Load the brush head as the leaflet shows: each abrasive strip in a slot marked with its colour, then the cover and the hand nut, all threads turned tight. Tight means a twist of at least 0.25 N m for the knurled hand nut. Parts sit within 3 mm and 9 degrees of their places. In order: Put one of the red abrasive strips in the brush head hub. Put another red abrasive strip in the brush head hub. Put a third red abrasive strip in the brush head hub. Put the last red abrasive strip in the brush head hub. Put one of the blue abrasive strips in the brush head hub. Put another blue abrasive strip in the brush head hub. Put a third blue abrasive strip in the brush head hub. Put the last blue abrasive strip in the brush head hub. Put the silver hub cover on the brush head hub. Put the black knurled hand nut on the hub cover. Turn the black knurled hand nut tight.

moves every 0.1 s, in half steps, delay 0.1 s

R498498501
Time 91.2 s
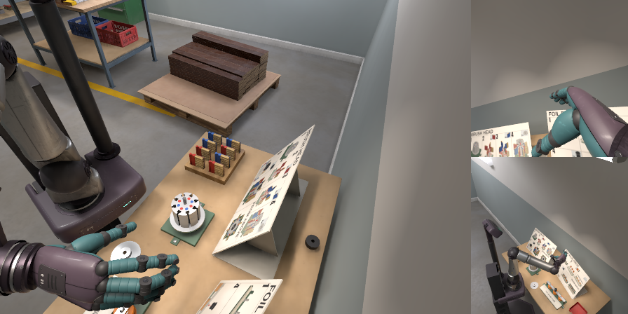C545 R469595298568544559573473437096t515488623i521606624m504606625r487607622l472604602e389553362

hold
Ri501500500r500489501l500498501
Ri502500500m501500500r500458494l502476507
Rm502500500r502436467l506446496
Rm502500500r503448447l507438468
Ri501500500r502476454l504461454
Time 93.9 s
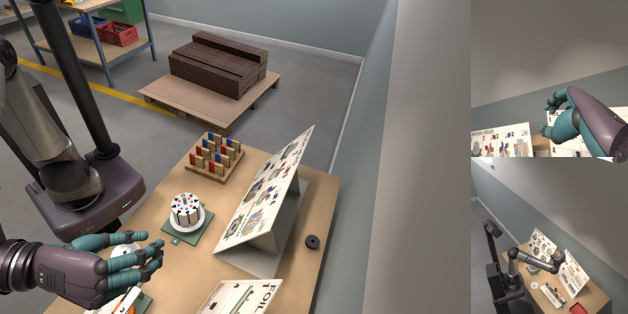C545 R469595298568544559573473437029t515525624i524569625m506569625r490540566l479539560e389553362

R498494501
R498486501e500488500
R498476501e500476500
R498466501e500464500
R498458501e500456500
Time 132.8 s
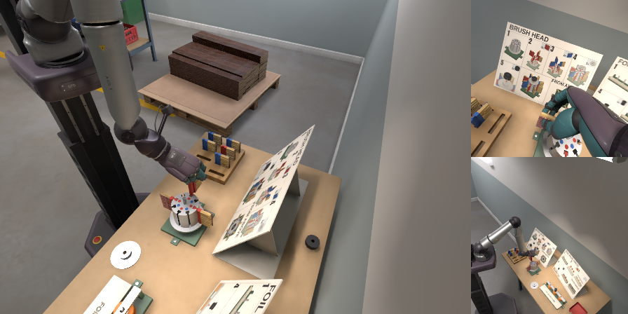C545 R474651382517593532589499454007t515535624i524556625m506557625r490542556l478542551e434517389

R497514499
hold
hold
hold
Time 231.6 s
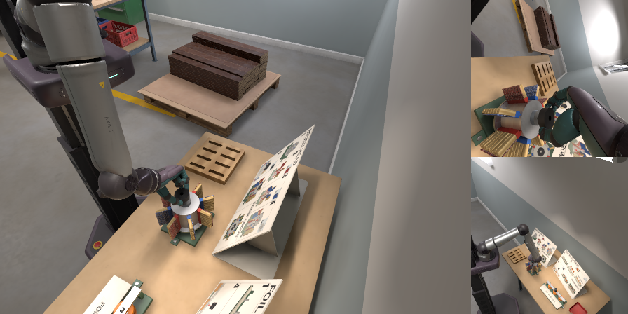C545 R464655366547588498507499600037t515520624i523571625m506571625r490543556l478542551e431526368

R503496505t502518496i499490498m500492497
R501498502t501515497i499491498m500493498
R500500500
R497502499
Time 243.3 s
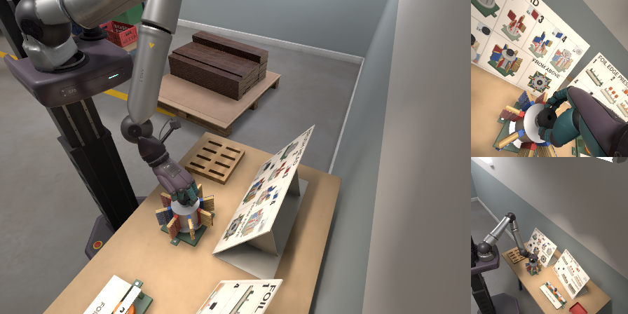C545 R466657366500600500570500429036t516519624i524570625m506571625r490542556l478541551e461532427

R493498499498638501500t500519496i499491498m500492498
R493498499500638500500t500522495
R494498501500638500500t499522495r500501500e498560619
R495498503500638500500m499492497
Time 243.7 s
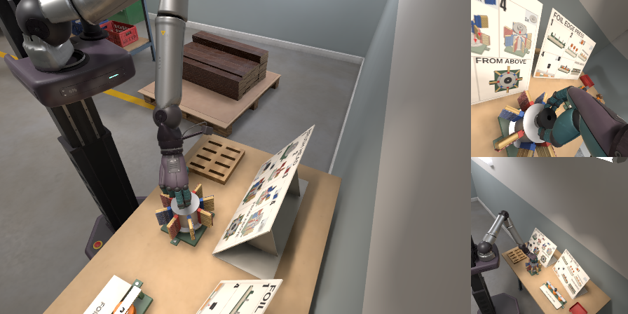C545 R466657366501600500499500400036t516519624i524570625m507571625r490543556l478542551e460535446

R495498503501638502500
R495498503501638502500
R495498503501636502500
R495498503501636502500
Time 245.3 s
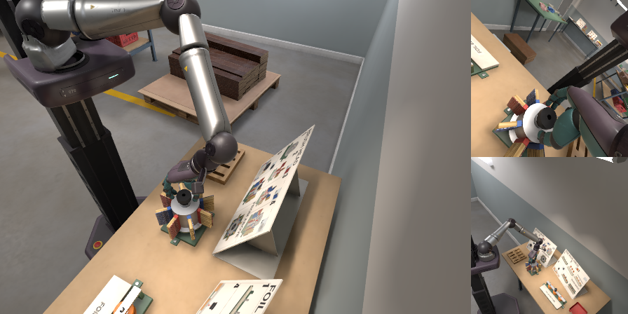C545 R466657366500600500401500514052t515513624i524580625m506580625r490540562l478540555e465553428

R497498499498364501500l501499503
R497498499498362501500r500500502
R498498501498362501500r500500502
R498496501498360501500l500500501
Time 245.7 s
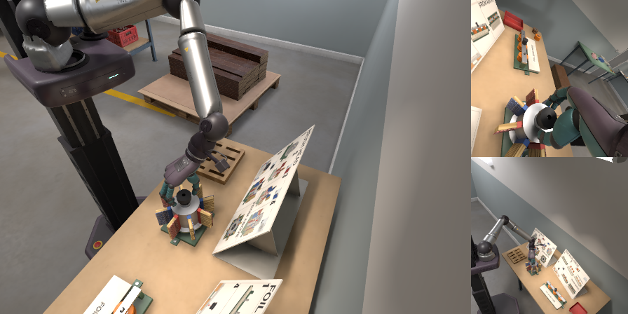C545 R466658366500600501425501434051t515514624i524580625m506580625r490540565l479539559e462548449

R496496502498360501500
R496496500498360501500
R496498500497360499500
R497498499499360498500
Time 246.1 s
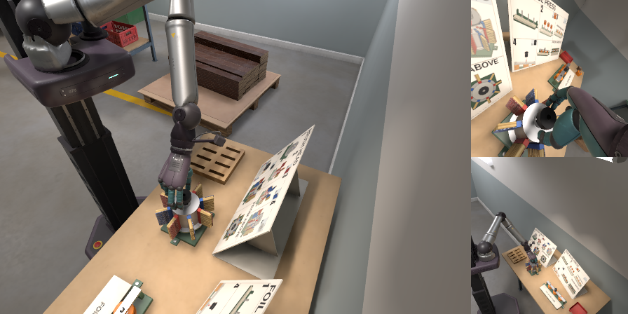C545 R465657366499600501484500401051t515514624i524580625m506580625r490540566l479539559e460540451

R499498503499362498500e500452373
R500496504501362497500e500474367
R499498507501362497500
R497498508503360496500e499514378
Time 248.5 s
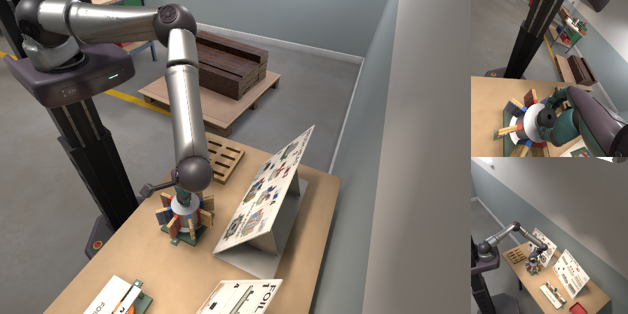C545 R466657366500600500459500591037t515521624i524573625m506573625r490540563l479539557e464557413

R496500502500542500500t501518496i499490498m500491498l501500498
R496500502500576500500t501517496r500500497l500500498
R497498499502606499500t502516497i499493499m500493499l500500498e489472463
R497498499502624499500t502515497r500501497l500500498
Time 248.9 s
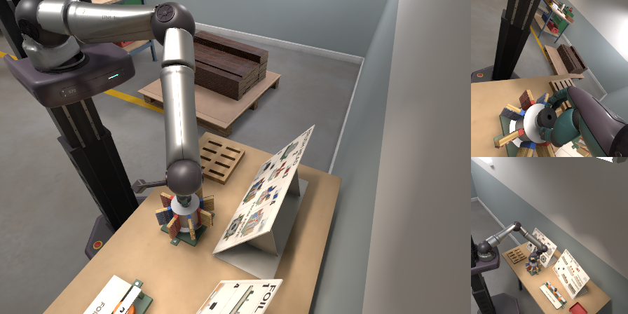C545 R466657366500600499484501599037t514520624i524572625m506572625r490540560l479540554e464555411

R497500499502634499500t503514497i499494499m500494498r500501497l500501498
R497500499500636500500t503513498l500501498
R497500499500638500500t502512498i499494499m499494498r500501498e491452495
R497500499499636498500t501511498m499495499l500501499
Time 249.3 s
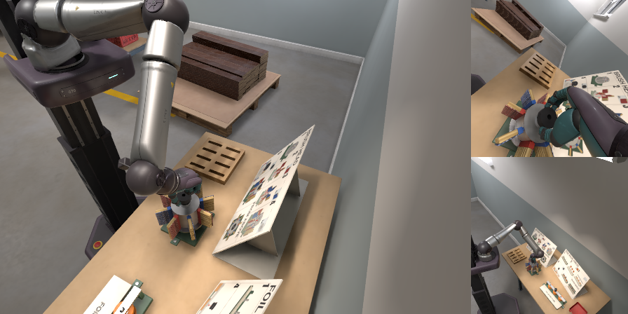C545 R466657366500600500556500583037t515520624i524572625m507572625r490541557l478541552e462548406

R496498500499636498500i499495499r500501499
R496498500499636498500m500495499r499501499e495446531
R496500500500638500500r499502499
R497500499500638500500e498454561
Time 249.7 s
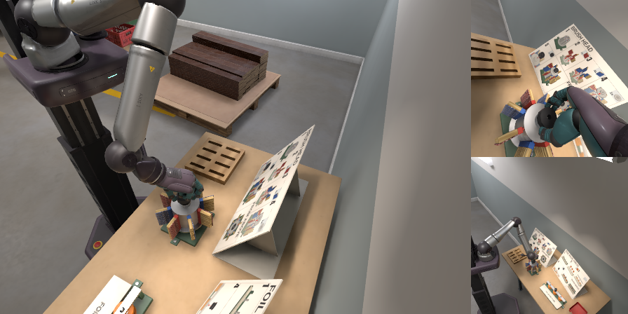C545 R466657366500600500598500519037t515520624i523572625m506572625r490542556l478542551e460539408

R496500500500638500500
R496498500500636500500e502468590
R495498498500636500500
R495500498498636501500
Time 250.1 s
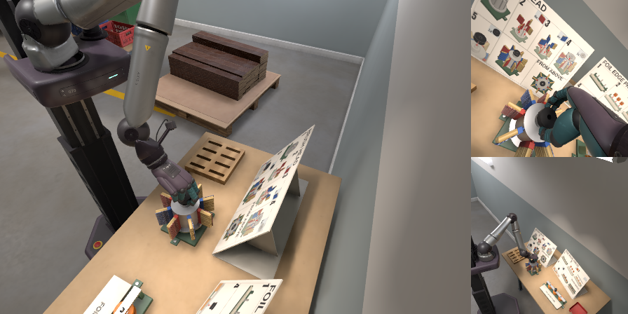C545 R466657366500600501577500436038t515520624i524572625m506572625r490543556l478542551e460531422

R495500498498638501500
R496500500498638501500
R496500500500638500500t500513498
R497500504500638500500e500584627
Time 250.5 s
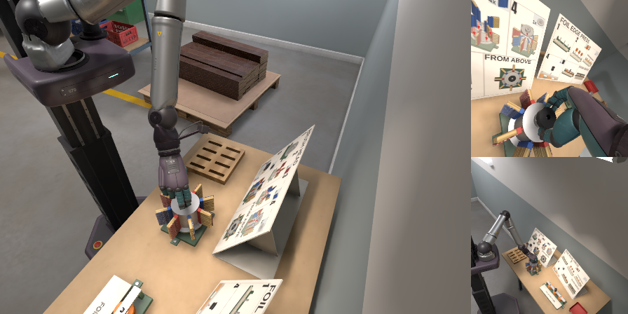C545 R465658366500600500509500400037t516519624i524572625m506571625r490543556l478542551e460534444

R499500503500638500500
R498498501500638500500
R498498501499636503500
R497500499499636503500
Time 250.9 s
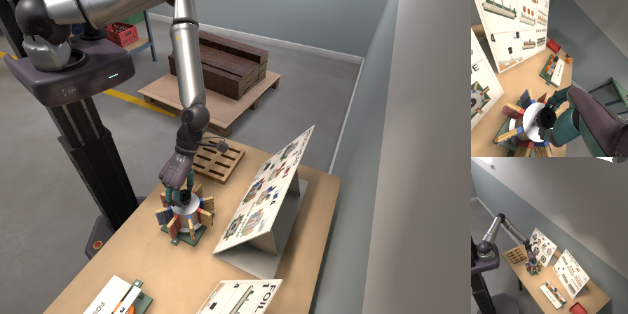C545 R466658366501600500436501424037t515520624i524572625m506571625r490543556l478542551e461547453

R497500499501636502500
R497500499501638502500
R496500497501638502500
R496498497503628501500t500506500i500497500m500498500
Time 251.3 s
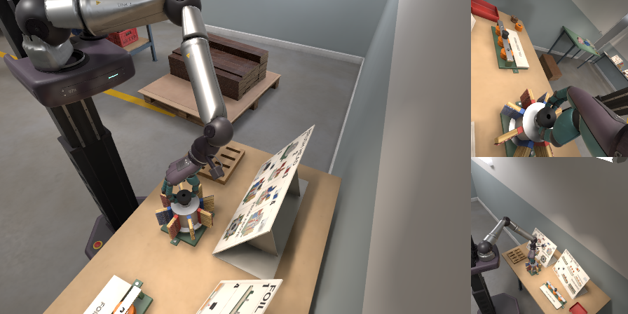C545 R466658367501600499402501482037t515520624i524572625m506571625r490543556l478542551e464553443

R496500497503614501500t499500500i500499500m500499500e503514392
R496500497502586499500t500498500i500502500m500502500
R496500497t501496500i500505500m500504500
R496498497500506500500t501495500i500507500m500508500r500499502l500499501
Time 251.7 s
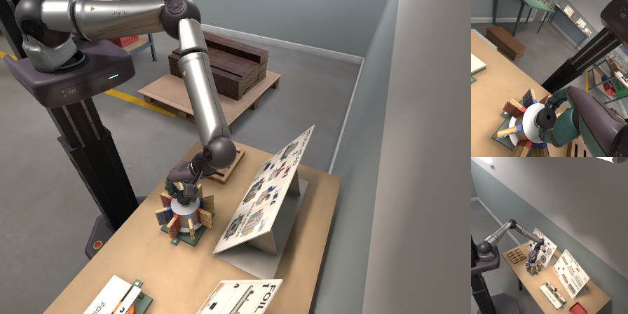C545 R466658367500600500409500542041t514517624i524573625m506573625r490543556l478542551e465555426

R496498497500464500500t501496500i500505500m500506500r501496504l500500503
R496498497500426500500t500498500r500499505l500499503
R497500499500394500500r500499503l501498506e498496592
R497498499500376500500t500501500r500501505
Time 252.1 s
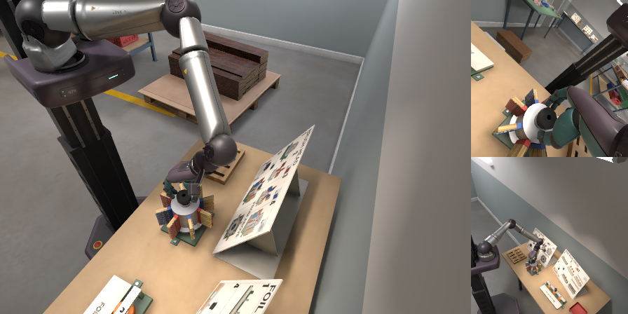C545 R466658366501600500401501514051t515513625i524579625m506579625r490541560l478540555e465555431

R497498499498366501500l500500503
R497496499498362501500l500500502e479480617
R497498499498360501500r500500502
R497498499498360501500
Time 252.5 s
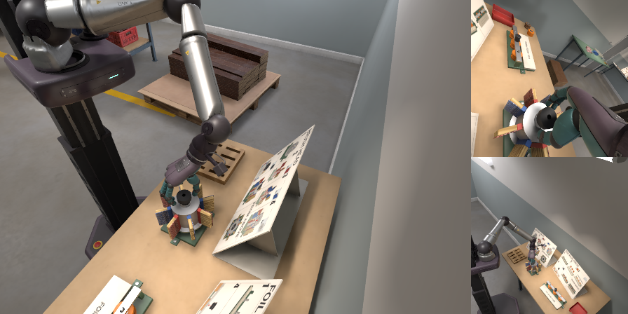C545 R466658366501600501413501450050t515514624i524579625m506579625r490541564l478540558e464552445

R497498499498362501500r500499501l501500501
R497496499497362499500r500499501
R497496499497362499500
R496496500497360499500
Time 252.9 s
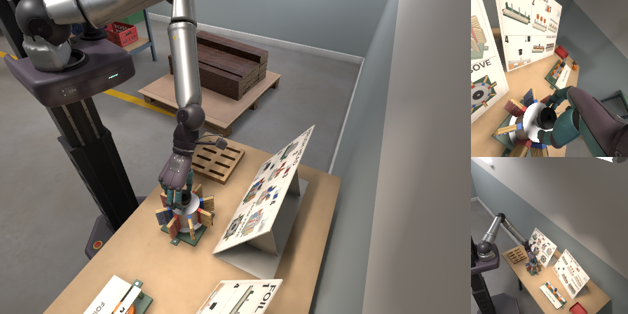C545 R465658366500600501484501401050t515514624i524579625m506579625r490540566l479539560e460539450

R498498501497360499500e498428359
R500498504499360498500e495454353
R502498508501360497500
R500498509503362496500e492496364
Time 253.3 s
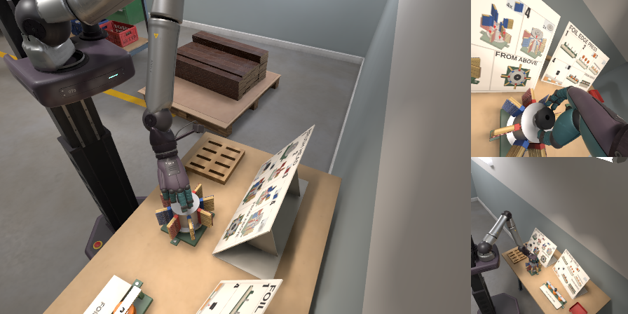C545 R466658365498600499559500419050t515514624i524579625m506579625r490540566l479539560e460530428

R499498507503362496500e491512377
R495498504504362498500
R493500504504362498500e495538411
R492498502504362498500e497544430
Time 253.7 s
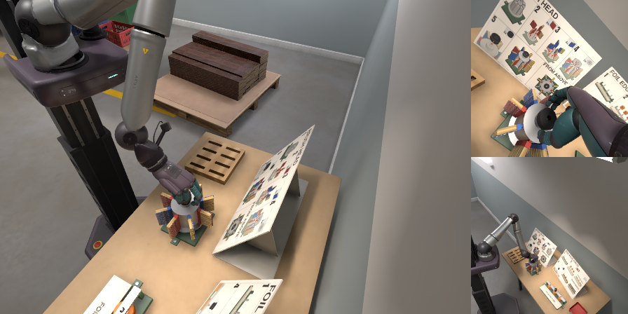C545 R466658366500600498597500475050t515514624i524579625m506579625r490540566l479539560e459531414

R491500500503362501500
R491498500503360501500
R493498499503360501500
R492498497503362501500e509556487
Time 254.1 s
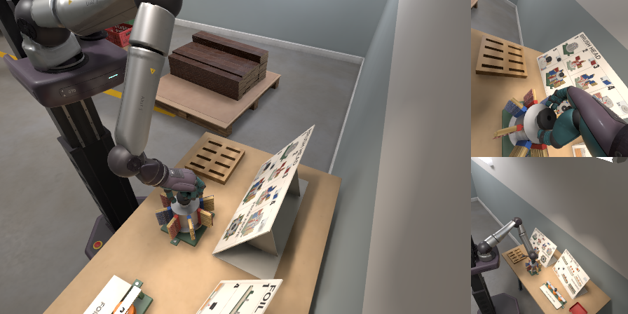C545 R466658366500600499586500551050t515514624i524579625m506579625r490540566l479539560e459538405

R492498497501362502500
R493500499501362502500
R495500498500362500500
R496500497501370502500t500505500i500495500m500495500
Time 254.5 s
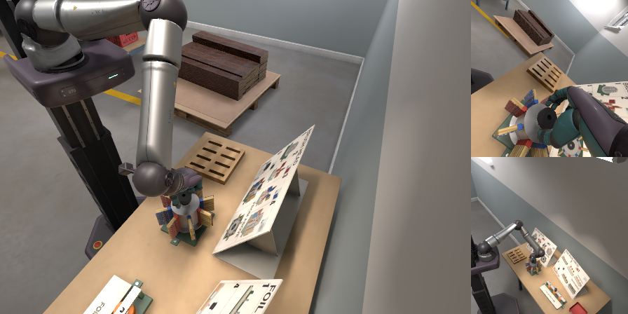C545 R466658366501600500515500599050t515514624i524579625m506579625r490540566l479539560e461549405

R496498497501386502500
R497498499501414502500t500505500i500495500m500495500
R497498499500450500500t500504500i500496500m500496500
Rt500502500i500499500m500499500
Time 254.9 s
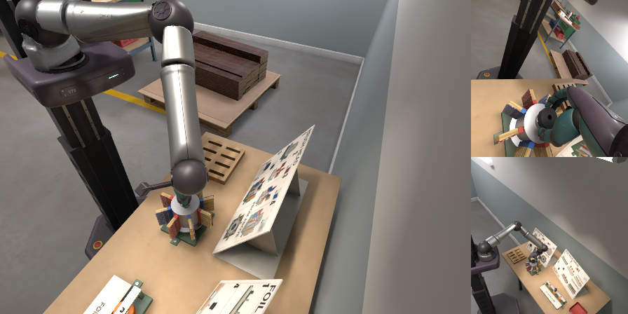C545 R466658366500600500464500593041t515518625i524574625m506574625r490540566l479539560e463553409

Rt500510498i499497499m500496499r500500498l500500498
Rt500518496i499493499m500493498r500500497
Rt500519495i499492498m500492497l501500497
R496498502500506500500t500518496i499490498m500490497r500500497
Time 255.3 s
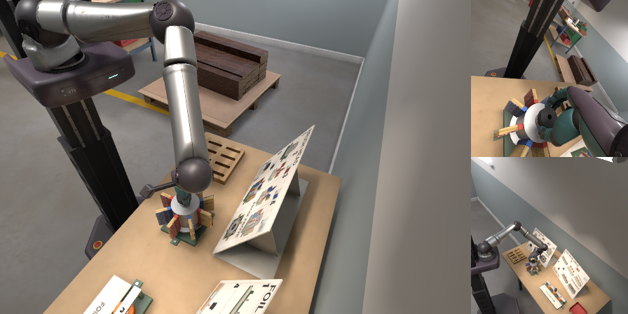C545 R466658366500600500459500591037t516521624i523573625m506573625r490540564l479539558e463554410

R496498502500528500500t500516497r500500497l501500498
R496498502500558500500t500515497i499492499m500491498l500500498e494492478
R498498501500592500500i499493499m500492498r500500497l500500498
R498498501502616499500t501514497i499494499m500493498l500500498
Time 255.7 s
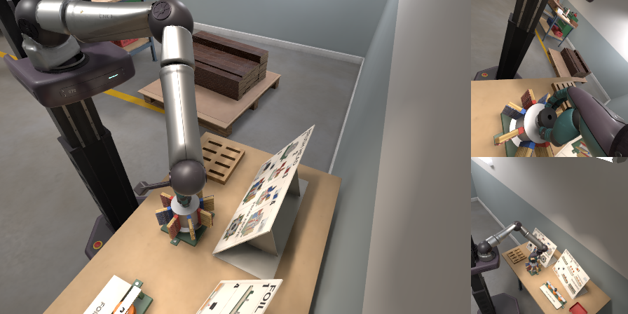C545 R466658366500600500477500597037t515520624i524571625m506573625r490540561l479540555e463553409

R498498501502630499500t502512498i500495500m500494499r500501497l500501498
R497498499501636497500t502511498i500496499l500501498
R497498499500638500500t501510498m500495499l500501498
R497500499500638500500t501509499r499501498e488448499
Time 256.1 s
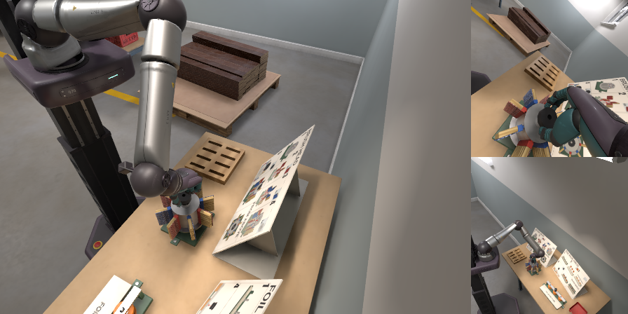C545 R466658366500600500548500588037t515520624i524572625m506573625r491541558l479540553e461547403

R497498499500636500500t501508499i499497500l500501499
R497498499499636498500t501509499r499501499l500501499
R497498499499636498500i499496500r500502499e497452535
R496500500500638500500m500496499
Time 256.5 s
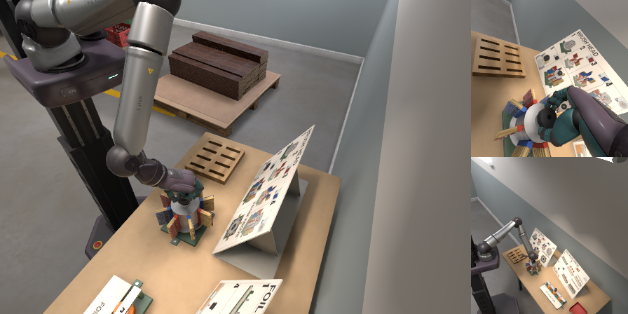C545 R466658366500600500598500519038t516520625i524572625m506572625r490542556l478542551e458536405

R496500500500638500500e505464569
R495500498500638500500t500509498i499498499
R495500498500636500500t500508499m500497499r500500501e510480607
R495498498498636501500l500500501
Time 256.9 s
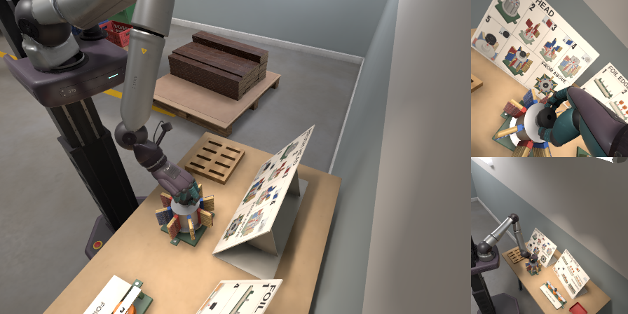C545 R466658366500600501583500444038t516520624i524572625m506572625r490543556l478542551e459530417

R495498498498638501500t500509499i499497500m500496499
R493498499498638501500t500512498i499496500
R494500501500638500500
R497500504500638500500t501512498r500500499l501500499e502590659
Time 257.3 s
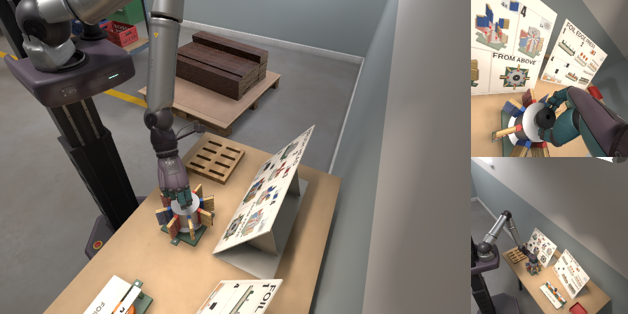C545 R465658366500600500519500402037t515519625i524572626m507570625r490543557l478542552e460533440

R502500504499638498500t501510498m500499500
R504498503500638500500t502509499i500497499
R503500501498636501500t502508499m499500500
R502500499499636503500t503507499i500498499r500500501l500500501
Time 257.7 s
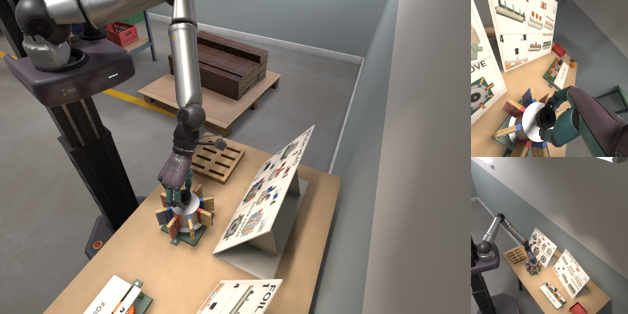C545 R465658366501600501451501413037t514520624i524572625m506571625r490543556l479542551e460545454

R501500497499636503500l500499502
R500498496501636502500t504508499i499496499m500498499r500499502
R497498495500636500500t504509499i499494499m500497499r499500500
R497498495500634500500t503508499i499495499l500500499
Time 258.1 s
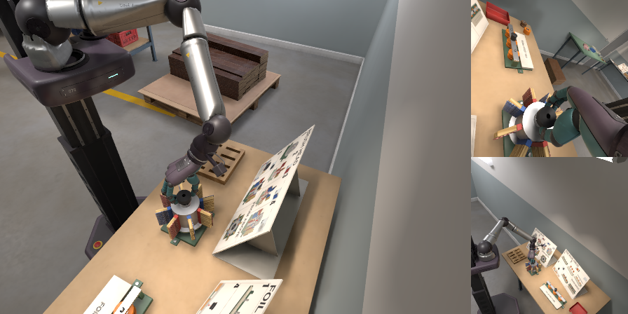C545 R466658367501600500402501481037t515520624i524573625m506572625r490542558l478541553e464556442

R497498495501622502500t501503500i500499500m500499500r500501499l500500499e508514380
R496498493503604501500t499499500i500501500m500502500
R495498494503568501500t500497500i500504500m500504500
R496498495502530499500t500495500i500506500m500506500
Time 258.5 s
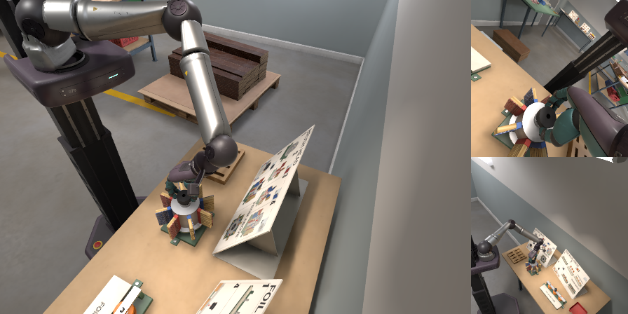C545 R466658367500600500407500538040t513519624i524574625m506573625r490543557l478541552e466557429

R494500496500484500500t502495500m500506500r500498504l501498502
R496500497499446498500r500499504l501499505e501506548
R497500499499408498500r500498506
R497498499500384500500r500500504l500500503
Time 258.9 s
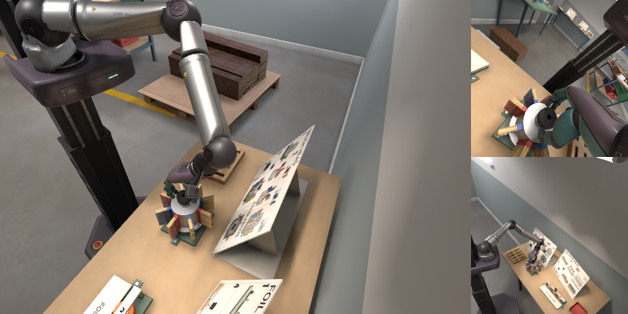C545 R466658366501600500404500529050t515514624i524579625m506579625r490542560l479539555e466557427

R497498499498370501500m501500500r500500502l500500502
R497498499498364501500r500500502l500500502
R497498499498362501500e475474612
R497496499498360501500t500501500r500500502l500500502
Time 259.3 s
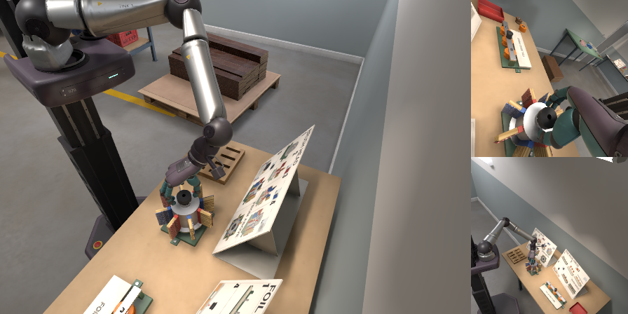C545 R466658366501600501409501459051t515513624i524579625m507579625r490541564l478539558e464555445

R497496499498360501500r500499501
R497496499498360501500r500499501
R495498498497362499500
R495498498497362499500
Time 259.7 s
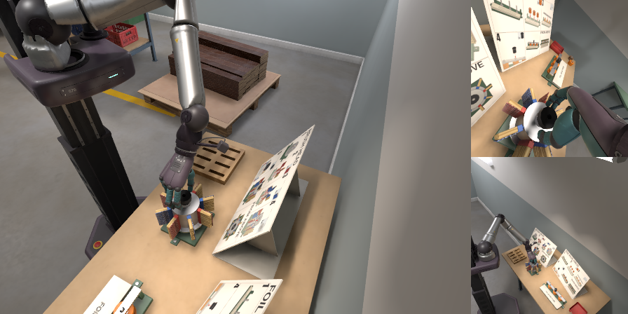C545 R465658366500600501474501403050t515514624i524579625m507579625r490540566l478539559e460543453

R497496499497362499500e496402351
R501496502499360498500
R503496505500360496500e486454335
R502498508502360495500
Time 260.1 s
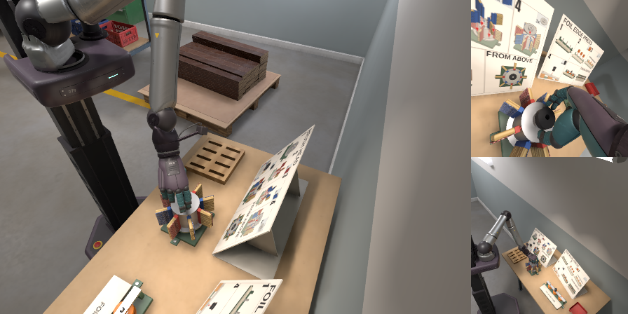C545 R465658365498600499550500414050t515514624i524579625m507579625r490540566l478539559e460529428

R500498509503360496500
R499498507503360496500e482510377
R497498504504362498500
R495498503504362498500e490532420
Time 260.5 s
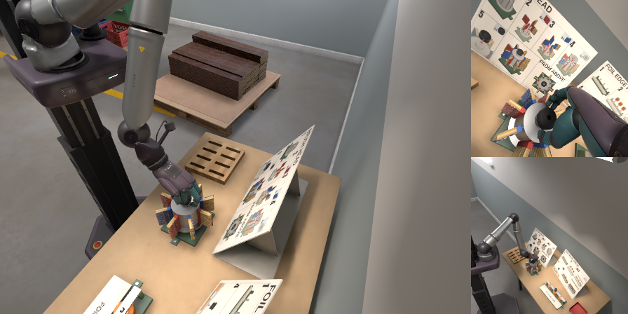C545 R466658366500600498594500466050t515514624i524579625m507579625r490540566l478539559e458529412

R492498502504362498500
R491498500503362501500
R490498498503362501500e507552472
R492500497501362502500e513556489
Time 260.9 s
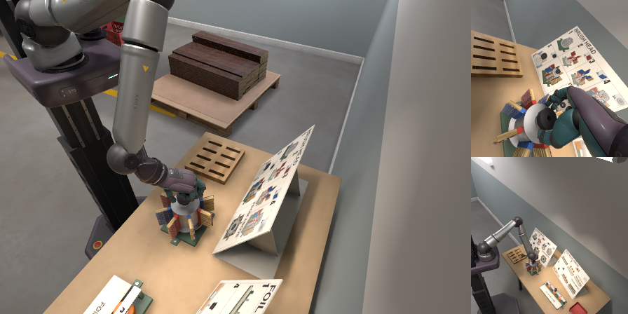C545 R466658366501600499586500551050t515514624i524579625m507579625r490540566l478539559e457536400

R492500497501362502500
R493500499501362502500
R495498498501362502500
R495498498501364502500t500505500i500495500m500496500
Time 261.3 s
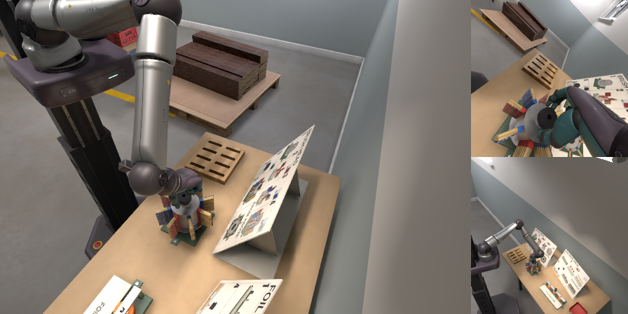C545 R466658366501600499534501594050t515514624i524579625m507579625r490540566l478539559e459543400

R497498499501378502500
R497498499501398502500t500505500i500495500m500496500
R497498499501432502500t500504500i500496500m500496500
Rt500501500i499500500m499500500
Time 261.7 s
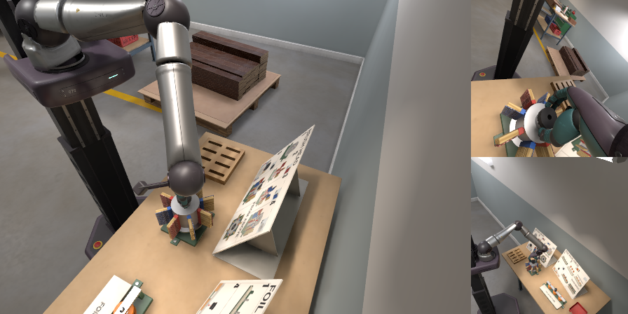C545 R466658366500600500464500593041t515518625i524574625m507575625r490540566l478539559e462550407

Rt500508499i499497500m500498500r500500499l501500499
Rt500516497i499494499m500494499r500500497l501500497
Rt501521495i499491498m500491497
Rt501519495r500500497
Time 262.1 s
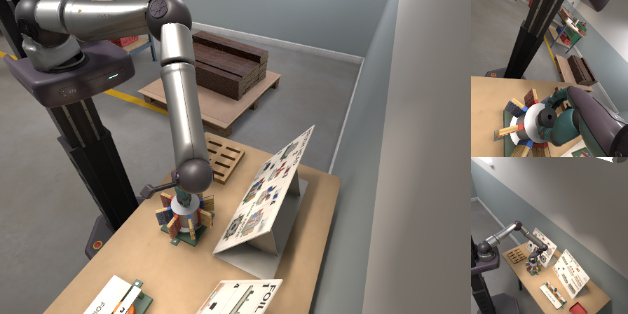C545 R466658366500600500459500591037t516521624i523572625m506573625r490540563l479539557e462551407

R496498502499516498500t501518496i500491499m500491498r500500497l501500498
R496498502499542498500t501517496l501500498
R496498502502576499500i499492499m500492499r500500497l500500498
R498500501502606499500t501515497i499494499m499493499r500500497l500500498
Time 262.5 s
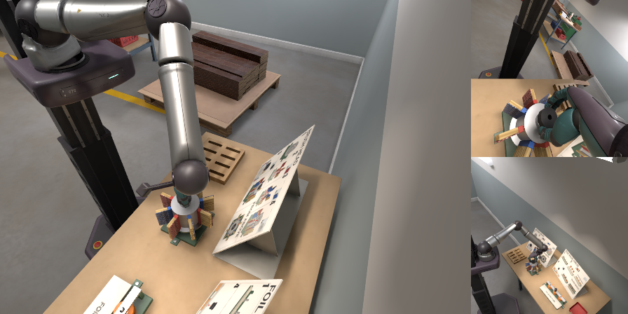C545 R466658366500600500471500596037t515521624i524571625m507573625r491540561l479539555e462550406

R497500499502624499500t501513498i499495499m499495499l500500498
R497498499500634500500t501511498i499496499r500501498l500501498e482458473
R497498499500636500500t501509499m500496499l500501498
R497498499500638500500i499497499r499501499
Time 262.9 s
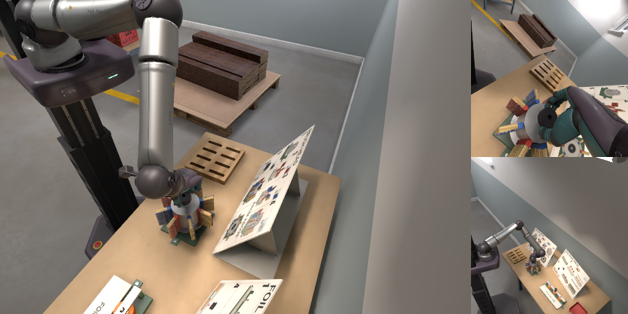C545 R466658366500600500548500588037t515520624i524572625m506573625r491540558l479540552e459543400

R497500499499638498500t501508499m500497499r499501499l500501499
R497500499499636498500e490450512
R497500499500636500500t501509499r500502499
R497498499500636500500t500510498i500496499m500496499
